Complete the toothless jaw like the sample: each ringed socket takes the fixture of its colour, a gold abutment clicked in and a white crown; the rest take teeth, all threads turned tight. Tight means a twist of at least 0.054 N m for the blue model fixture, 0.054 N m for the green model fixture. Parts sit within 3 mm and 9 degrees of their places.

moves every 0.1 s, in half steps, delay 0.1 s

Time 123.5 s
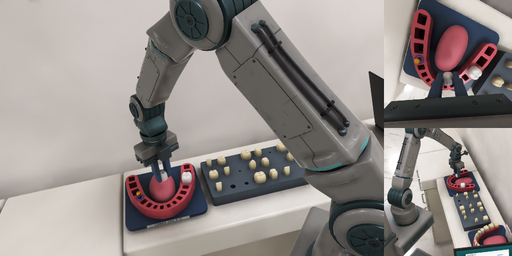C531 R461634404501600499577500564021e505515355

R421512479501508502500e455532482
R448516486501508502500
R475510493
hold
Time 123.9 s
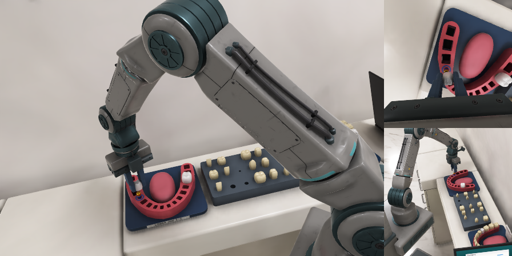C531 R446637400501600500581499559021e495522351

hold
hold
R500506500500496500500
R500516500500494500500
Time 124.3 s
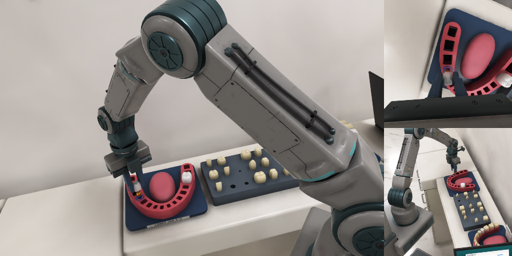C531 R445637400500600500581500559021e494523351

R502528501
R502534501
R500530500
R499524502
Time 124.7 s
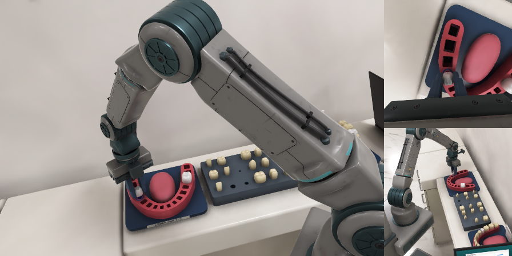C531 R446643400500600500579500561021e493525352

R500510500
hold
hold
R500502500500500500510
R500502500500500500507
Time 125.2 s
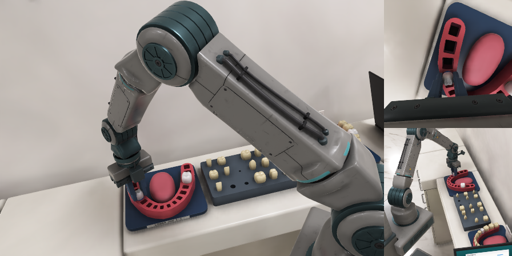C531 R446645400500600500579500561021e492527353

hold
hold
R500492500
R500480500
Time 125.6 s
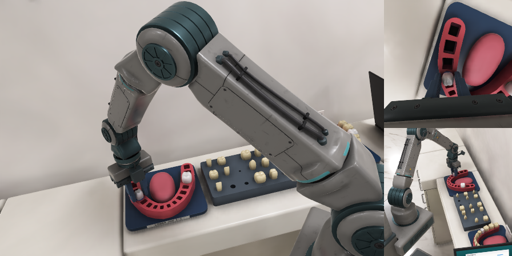C531 R446645400500600500579500561028e492527353

R500468500
R500456500
R516454509500492500500
R545460524500478500500
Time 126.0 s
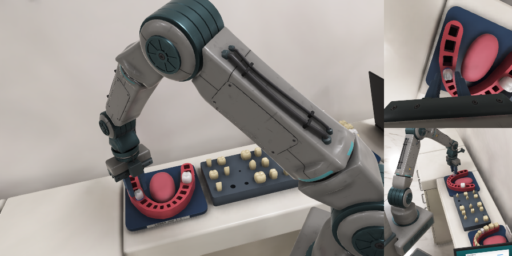C531 R445638400500600500579500561028e494523352

R577474543498464499511
R603490556498454499500
R615498564500448500500
R617500564500444500500
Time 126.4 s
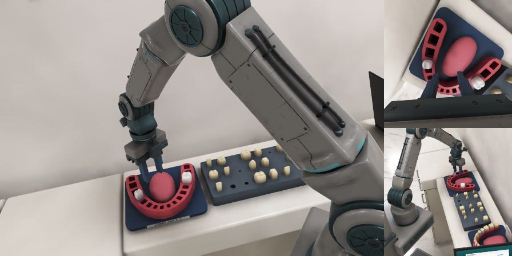C531 R461633408500600500561500579039e505517357

R616500562501442498500
R615500564501442498500
R614500561500442500500
R607502557500446500500
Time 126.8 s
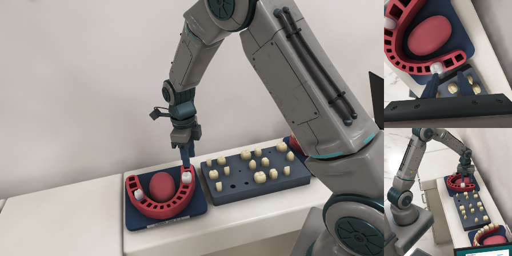C531 R486633422500600500523500597039e519513367

R588504548501452498500
R563506535501458498500
R538506520500470500500
R516502509
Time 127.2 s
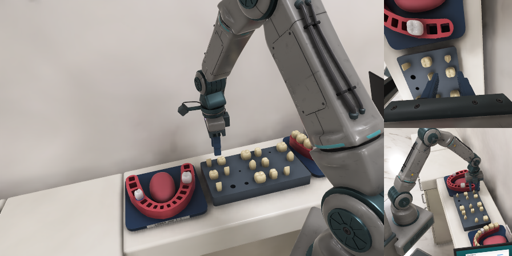C531 R506633433500600500486500599039e531513375

hold
R498500499
hold
R500512500
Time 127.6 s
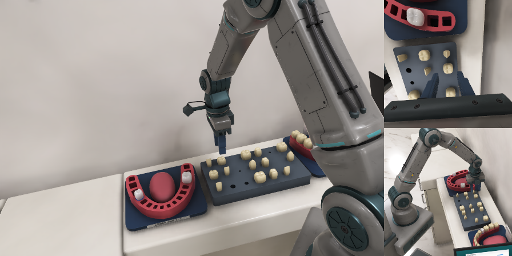C531 R508634434500600500480500598039e532513376

R500534500
R500548500
R500546500
R500538500502498501500
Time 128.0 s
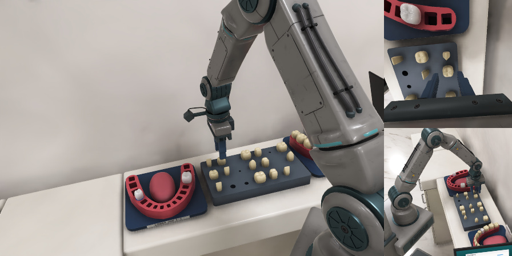C531 R508640434500600499480501598039e530516379

R500528500
R500518500500500500500
R502510501
hold
